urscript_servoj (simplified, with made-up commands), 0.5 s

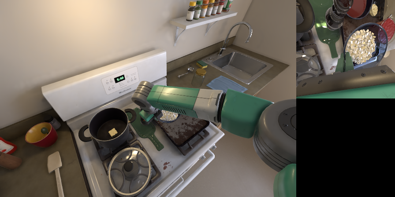R joints 61 101 -112 87 83 -75 21, 529 -279 1102, 5 -33 -94, 10 -94 33, 3. Torso joints 380. Base. Head -34 47. Camera 266 -45 1614, 56 -39 -73, -56 -83 0
servoj([1.0580, 1.7611, -1.9535, 1.5108, 1.4546, -1.3067, 0.3699])
rq_move(247)
set_torso([0.380])
set_base([0.000, 0.000, 0.0000])
set_head([-0.6001, 0.8194])

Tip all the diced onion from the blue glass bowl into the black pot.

servoj([0.8790, 1.8156, -1.9000, 1.5758, 1.5504, -1.4676, 0.7338])
rq_move(255)
set_base([0.000, 0.000, 0.0001])
